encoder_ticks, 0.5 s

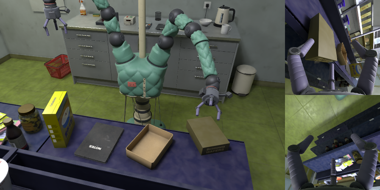R joints 17 -7 9 81 -19 91 -18, 375 -435 322, 0 0 -100, 0 100 0, 102. L joints 37 0 78 43 -72 -42 -53, 679 452 79, 98 -13 -16, 16 -1 99, 102. Torso joints 265. Camera 1506 289 743, -80 -15 -57, -18 98 -1
2241,1969,2145,2968,1831,3088,1838,102,2465,2048,2931,2532,1231,1567,1448,102,265

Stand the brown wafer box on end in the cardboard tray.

2241,1968,2145,2969,1830,3088,1838,102,2577,2279,2846,2428,1104,1291,1447,102,265
